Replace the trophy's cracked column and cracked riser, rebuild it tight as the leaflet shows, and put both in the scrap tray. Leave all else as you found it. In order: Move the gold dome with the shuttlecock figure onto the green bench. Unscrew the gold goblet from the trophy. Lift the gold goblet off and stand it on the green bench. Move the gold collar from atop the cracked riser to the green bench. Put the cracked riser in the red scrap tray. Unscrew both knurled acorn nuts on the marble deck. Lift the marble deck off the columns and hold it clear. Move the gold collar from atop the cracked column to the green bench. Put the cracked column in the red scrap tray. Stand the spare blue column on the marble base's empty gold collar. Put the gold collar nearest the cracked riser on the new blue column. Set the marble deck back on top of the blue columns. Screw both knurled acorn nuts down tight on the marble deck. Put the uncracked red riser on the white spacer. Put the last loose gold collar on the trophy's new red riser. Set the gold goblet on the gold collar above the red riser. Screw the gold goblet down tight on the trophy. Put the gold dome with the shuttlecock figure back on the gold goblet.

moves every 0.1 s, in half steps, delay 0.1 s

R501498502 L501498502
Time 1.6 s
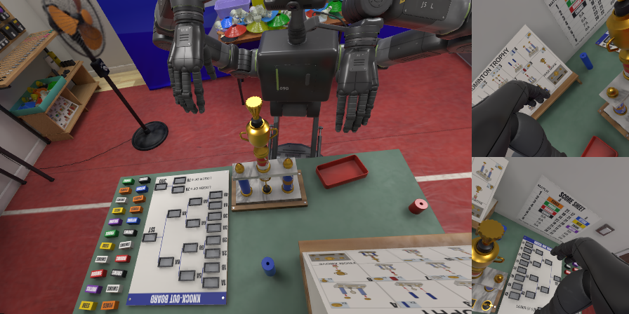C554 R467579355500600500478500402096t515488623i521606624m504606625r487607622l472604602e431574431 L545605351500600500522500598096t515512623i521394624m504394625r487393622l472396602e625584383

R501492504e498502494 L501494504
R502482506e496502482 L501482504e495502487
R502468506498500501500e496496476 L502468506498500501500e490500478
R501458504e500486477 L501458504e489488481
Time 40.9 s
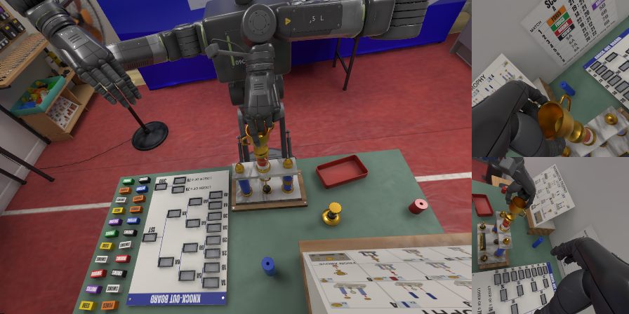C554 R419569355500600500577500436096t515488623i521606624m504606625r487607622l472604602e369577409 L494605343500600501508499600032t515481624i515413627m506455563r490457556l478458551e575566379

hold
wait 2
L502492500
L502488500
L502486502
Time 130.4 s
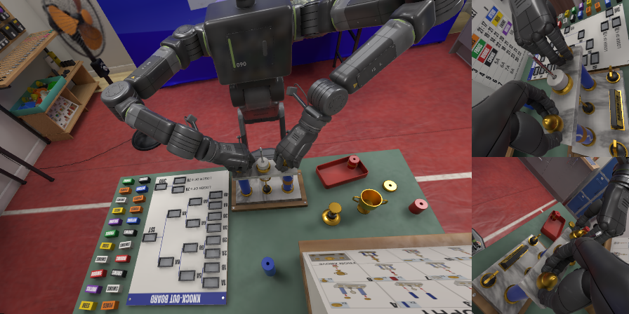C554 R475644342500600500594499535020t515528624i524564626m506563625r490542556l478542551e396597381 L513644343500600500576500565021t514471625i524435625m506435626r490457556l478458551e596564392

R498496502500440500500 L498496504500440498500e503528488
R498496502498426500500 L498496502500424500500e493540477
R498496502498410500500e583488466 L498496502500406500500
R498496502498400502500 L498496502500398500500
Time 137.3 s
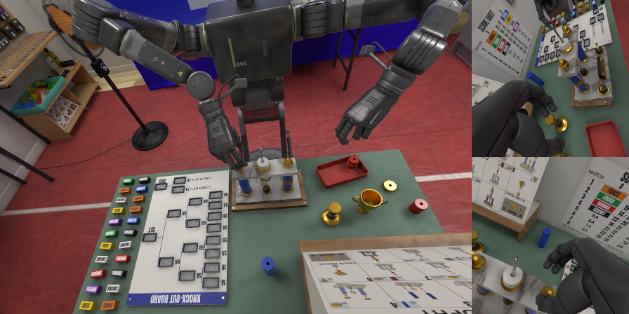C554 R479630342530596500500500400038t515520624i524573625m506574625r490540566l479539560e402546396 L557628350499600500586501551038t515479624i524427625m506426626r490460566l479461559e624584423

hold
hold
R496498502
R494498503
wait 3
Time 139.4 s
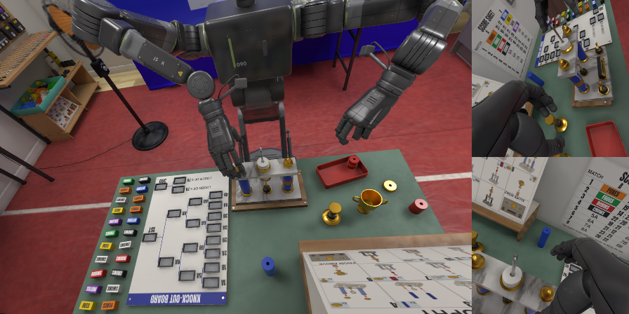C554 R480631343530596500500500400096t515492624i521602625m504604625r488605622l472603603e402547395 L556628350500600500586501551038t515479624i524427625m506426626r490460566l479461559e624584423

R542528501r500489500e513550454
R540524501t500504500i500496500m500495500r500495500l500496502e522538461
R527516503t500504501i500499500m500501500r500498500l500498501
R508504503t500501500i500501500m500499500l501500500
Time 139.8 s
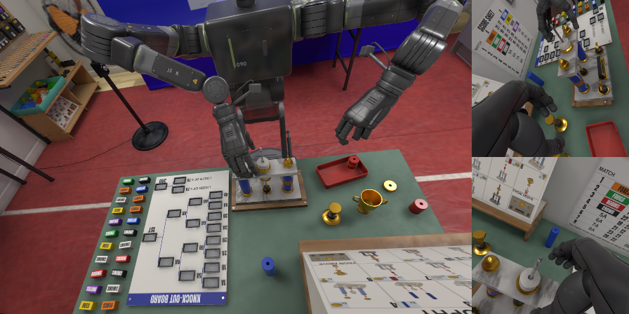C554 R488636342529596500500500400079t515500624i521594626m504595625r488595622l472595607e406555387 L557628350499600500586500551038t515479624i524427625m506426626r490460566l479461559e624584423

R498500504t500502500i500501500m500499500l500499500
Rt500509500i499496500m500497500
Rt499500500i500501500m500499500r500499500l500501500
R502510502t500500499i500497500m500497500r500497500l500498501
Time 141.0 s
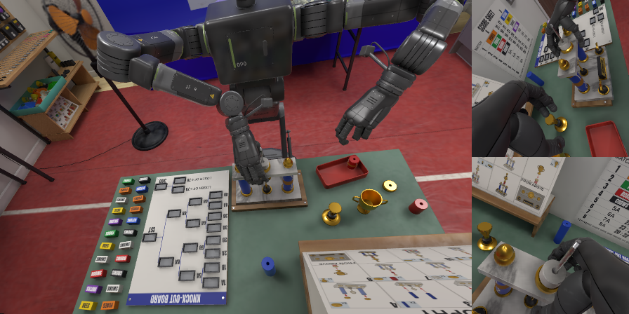C554 R494649343529596500500500400072t515503624i521590625m504591625r488591621l472592608e412563380 L557628350499600500586501551038t515479624i524427625m506426626r490460566l479461559e624584423

hold
Rt500502500i500499500m500499500r500499500l500497501
Rt500505500i500495500m500495500r500495500l500492501
R498496500t500505500r500495500
Rt500505500i500495500m500495500r500495500l500495500
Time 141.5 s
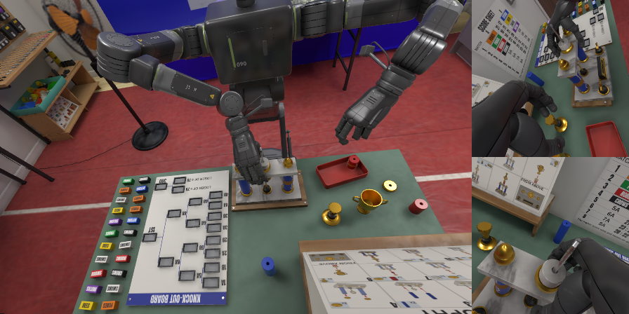C554 R493649343530596500500500400066t515506624i521587625m504588625r488588621l472586609e412563381 L556628350500600500586501551038t515479624i524427625m506426626r490460566l479461559e624584422

R498496502t500505500i500495500m500495500r500495500l500495500
Rt500505500i500495500m500495500r500495500l500495500
R498498502t500505500i500495500m500495500r500495500l500495500
Rt500504500i500495500m500495500r500495500l500501500
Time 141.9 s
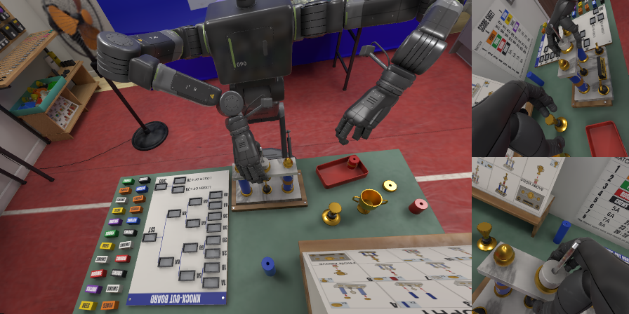C554 R493649343530596500500500400055t515512624i521581625m504582626r488582621l472580609e412563381 L556628350500600500586500551038t515479624i524427625m506426626r490460566l479461559e624584422

Rt500501500i500499500m500499500r500495500l500499500
Rt501518498i500492499m500496499r500498500
Rt502533493i500484498m500492498r500496500
Rt504542488i499479496m500489497r500495499l500497500
Rt503540488r500494499
R498498502500500500500t503541487i499476495m500486497l501496500
hold
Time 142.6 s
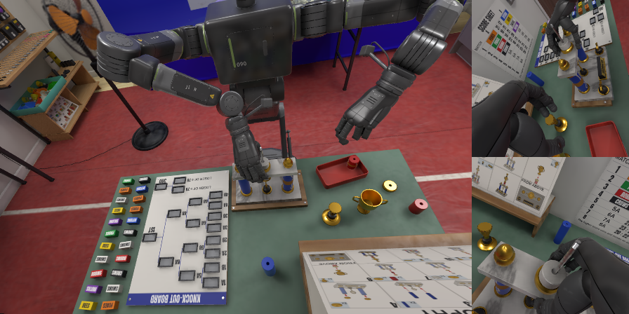C554 R494649343530596500501500400049t515515624i520579625m504580625r487580622l472579609e412563381 L556628350500600500586500551038t515479624i524427625m506426626r490460566l479461559e624584423

R498496502
Ri500476495
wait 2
R498488502
R498480502
hold
R496488504
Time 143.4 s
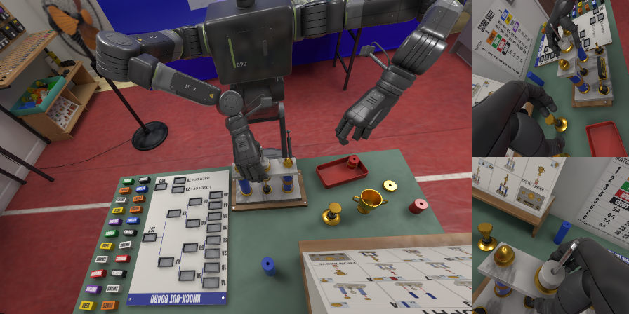C554 R494647343529596501501500400049t515515625i521579625m504580625r487580622l472579609e411562381 L557628350499600500586500551038t515479624i524427625m506426626r490460566l479461559e624584423

R496488504
hold
hold
R498476504 Lt500504500i500497500m500497499
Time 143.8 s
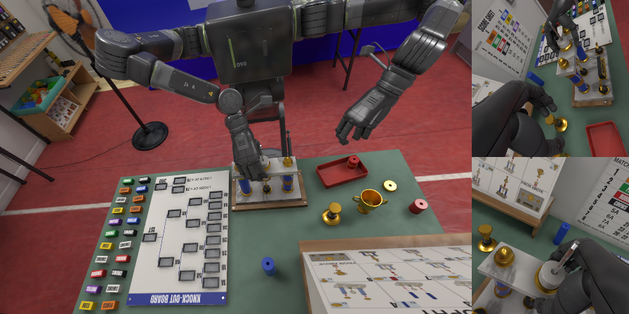C554 R493646343529596500501500400050t515515625i521579625m504580625r487580622l472579609e411562381 L556628350500600500586500551038t515479624i524427625m506426626r490460566l479461559e624584423

R498458502 L494498503t500509500i500491500m500491499
R496446502 L478502501500498500500t500514500i500486500m500487500
R488448503e493466523 L455510497500494500500t500516500i500485500m500485500
R464452502t501542486r501494499l500496500e471470532 L430518490500488498500e477478456
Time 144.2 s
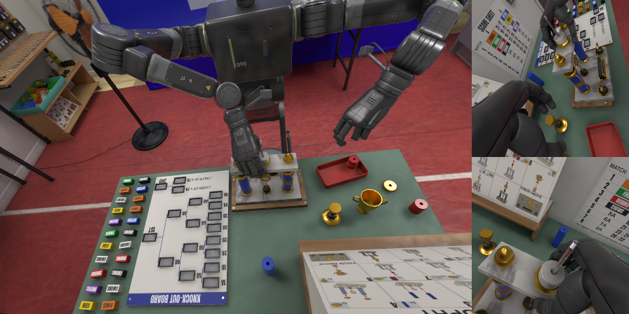C554 R493638343529596500500500400049t516515625i521579625m504579625r487579621l472578609e409556385 L552629350499600500585501552065t515493624i524413625m506413625r490460566l479461559e623583420

R436460499e444480539 L412522486500484498500m500495500e467472443
R409474501e414508542 L404522485500484500500e460472436
R394488502e397536546 L402522487500484500500
R388496503e389556553 L404522487498484500500
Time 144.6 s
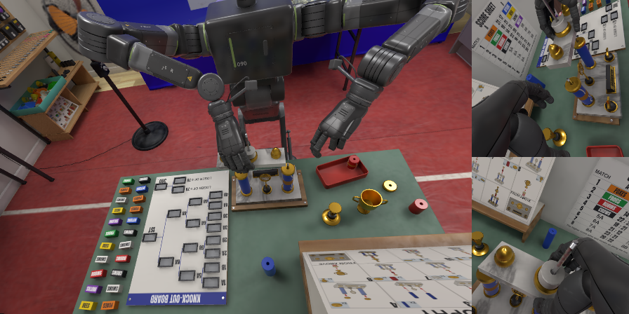C554 R479633343529596500500500400049t516514625i521579625m503579625r488579621l472578609e392557394 L536634346500600501580500561076t515499624i524408625m506408625r490460566l479461559e614577406

R392494503e404552560 L408522489498484500500
R394492502e411554567 L416528490498486502500
R394494502 L428536490498486502500
R394496502e428556577 L455538495
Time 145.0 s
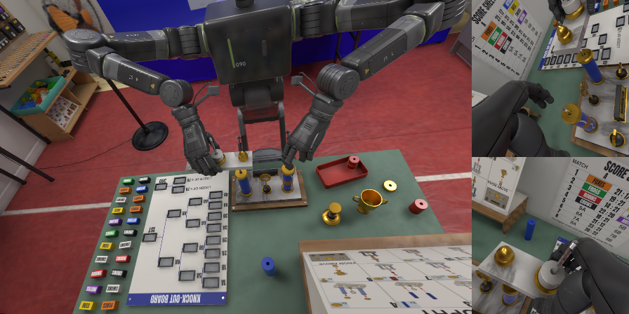C554 R452633343530596500500500400049t516514625i521579625m503579625r488579621l472578609e372569408 L515641343500600500571500570076t515499624i524408625m506408625r490460566l479461559e602574393

R396494502e440556575 L482534498500496500500
R396494502e452548574 L498520500
R396492502
R400492502t499542486m501487497
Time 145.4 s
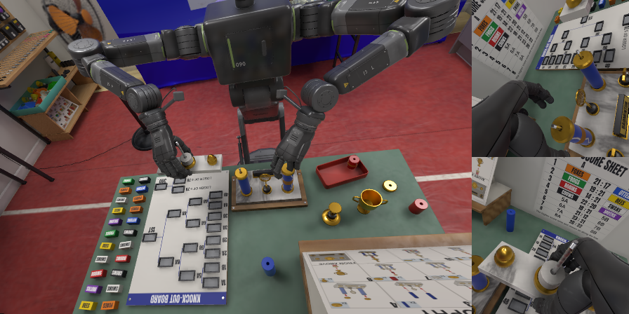C554 R432633342530595500500500400049t516514625i521579625m503579625r488579621l472578609e361580425 L512646342500600500570500571076t515499624i524408625m506408625r490460566l479461559e599576390

R403492501
R424494501
R448494502
R474494501
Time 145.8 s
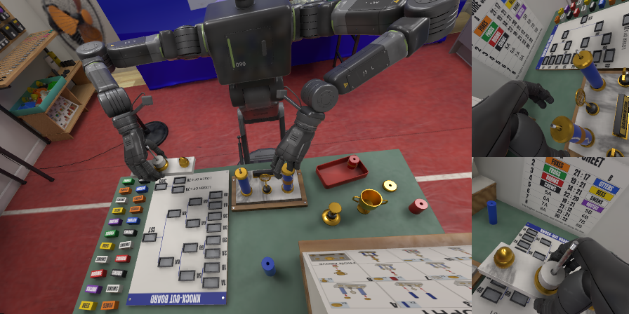C554 R413633342530595500500500400049t515514625i521579625m504579625r488579621l472578609e357587435 L512646342500600500570500571076t515499624i524408625m506408625r490460566l479461559e599576390

hold
hold
R504492504 L502498504
hold
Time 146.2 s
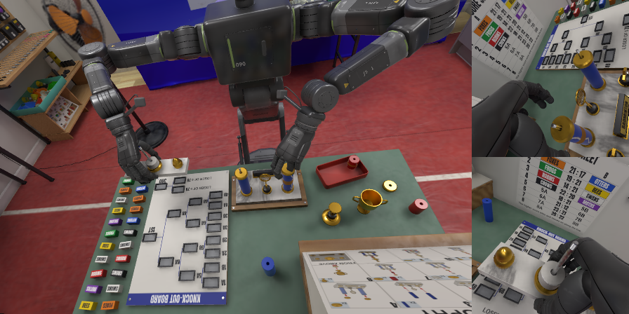C554 R411633342530596501500500400049t515514625i521579625m504579625r488579621l472578609e357587435 L512646342500600500570500571076t515499624i524408625m506408625r490460566l479461559e599576390

hold
R504492502
R506492501 L504498504
hold
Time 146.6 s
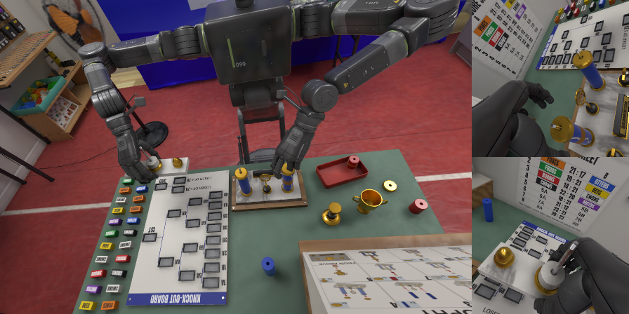C554 R411632342530596500500500400049t515514625i521579625m504579625r488579621l472578609e357587435 L512646343500600500570500571076t515499624i524408625m506408625r490460566l479461559e599576390

L504498502
hold
hold
L502512504t500494500i500505500m500504500
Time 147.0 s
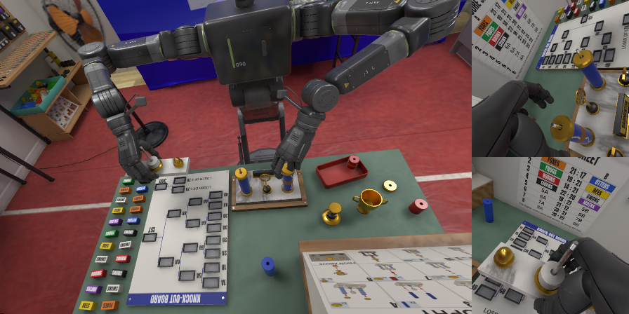C554 R411632342530596500500500400049t515514625i521579625m504579625r488579621l472578609e357587435 L512646342500600500570500571076t515499624i524408625m506408625r490460566l479461559e599576390

L502524502i500506500m500505500
L502528502t500494500i500506500m500505500
L502522502t500494500i500506500m500505500
Lt500495500i500506500m500505500
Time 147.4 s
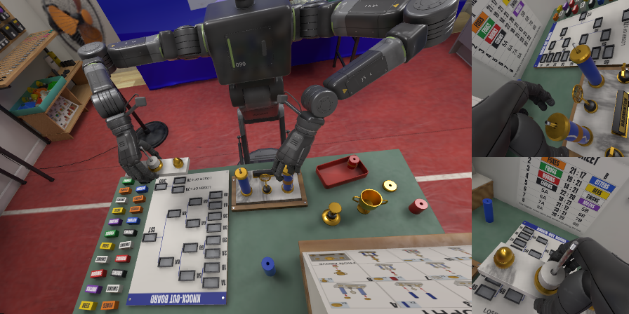C554 R411633342530596500500500400049t515514625i521579625m504579625r488579621l472578609e357587435 L512652342500600500570500571062t515492624i524416625m506414625r490460566l479461559e599579389

R502492504 Lt500495500i500505500m500505500
L502496504t500496500i500505500m500505500
Lt500496500i500505500m500505500
Lt500496500i500505500m500505500
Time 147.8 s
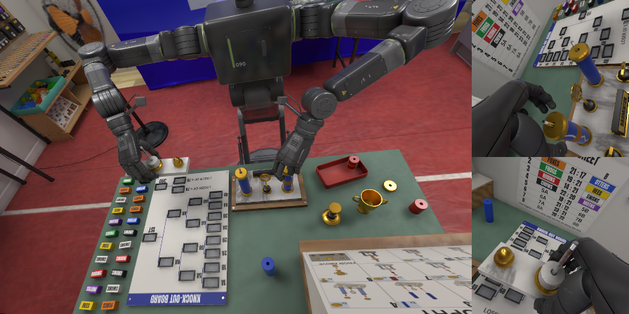C554 R411632342530596500500500400049t515514625i521579625m504579625r488579621l472578609e357587435 L512652342500600500570500571050t515486624i524422625m506420625r490460566l479461559e599579389

L502500502t500496500i500505500m500505500
Lt500496500i500505500m500505500
Lt500496500i500504500m500505500
Lt500496500i500504500m500505500
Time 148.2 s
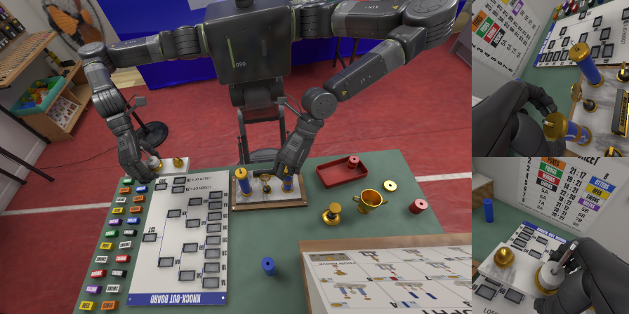C554 R411632342530596500500500400049t515514625i521579625m504579625r488579621l472578609e357587435 L512652342500600500570500571040t515482624i524428625m506427625r490460566l479461559e599579389

Lt500501500i500499500m500505500
Lt501496500i499502500m500502500
Lt501484497i499507499m500506498r500500498l500499498
Lt502478495i499510498m500508497r500500497l501500497
Lt501481496i499508498r500500497l501499497
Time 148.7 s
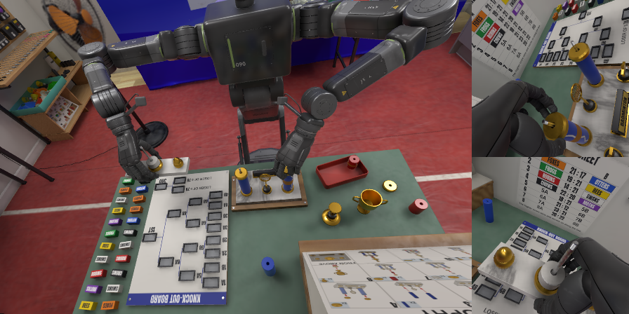C554 R411632342530596500500500400049t515514625i521579625m504579625r488579621l472578609e357587435 L512652342500600500570500571036t515480624i524429625m506429625r490460564l479461558e599579389

Lt501481496i499509498m500509497r500500497l501499498
Lt501481496r500500497l501500498
Lt501480496i499510498r500500497l500500498
Lt501479495m500510496r500500497l500500498
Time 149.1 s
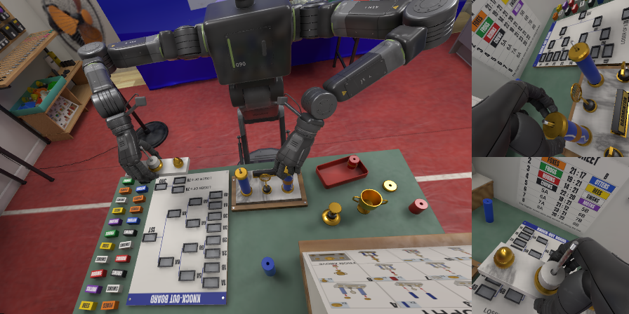C554 R411632342530596500500500400049t515514625i521579625m504579625r488579621l472578609e357587435 L512652342500600500570500571036t515480624i524430625m506429625r490460561l479460555e599579389

Lr500499497l500500498
Li498510497r500499497l500499498
L502494504t502478494i498511497l500499498
L502472504t502477494m499511496r500499498
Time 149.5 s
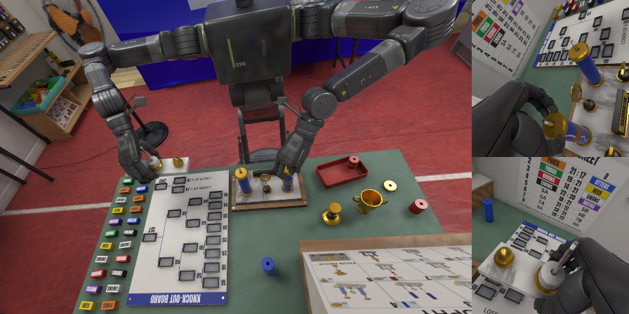C554 R411632342530596500500500400049t515514625i521579625m504579625r488579621l472578609e357587435 L512652342500600500570500571036t515480624i524430625m506429625r490459558l478459552e599579389

L502448502t502476494l500499499
L504432502r500499499e504464514
L513432507t502475493i499512497r499498499e508464519
L540456515m500512496e534484536
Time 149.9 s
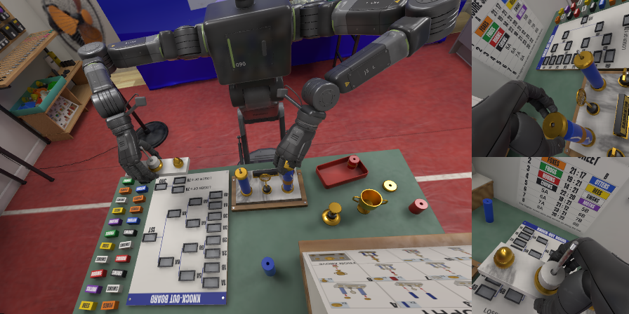C554 R411632342530596500500500400049t515514625i521579625m504579625r488579621l472578609e357587435 L513641342500600500570500571035t515480624i524430625m506429625r490458556l478458551e601573392

L573488526t502474493e557508554
L594514531e570524568
L603528534t502473493i498513497e569536574
L603534534e566538581
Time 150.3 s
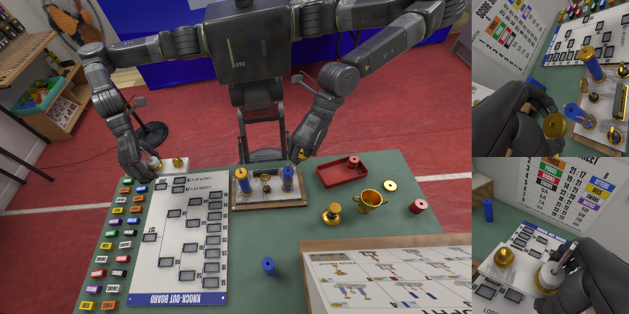C554 R412632342530596500500500400049t515514625i521579625m504579625r488579621l472578609e357587435 L531641348500600500570500571035t515479624i524430625m506429625r489457556l478458551e614577406

L598536533
L596540533
L595544533
L595548533
